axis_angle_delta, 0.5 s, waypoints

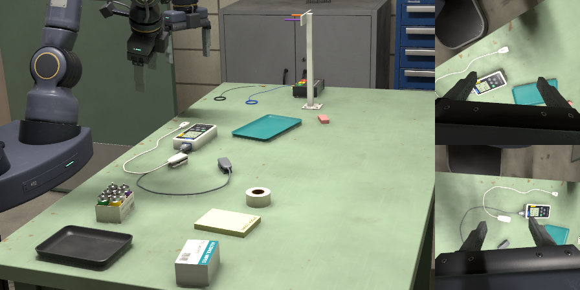R 452 17 1054, -27 32 -91, -14 92 37, 73. L 375 358 1021, -1 0 -100, 49 87 0, 106. Camera 1267 -1308 1417, -42 85 -33, 90 43 -5

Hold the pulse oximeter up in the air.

right position: 0.7 0.7 -2.8; rotation: 0.85 0.40 0.33 20.7; gripper: 6.0
left position: 2.4 -3.6 -4.6; rotation: 0.00 -0.01 -1.00 21.9; gripper: 10.3
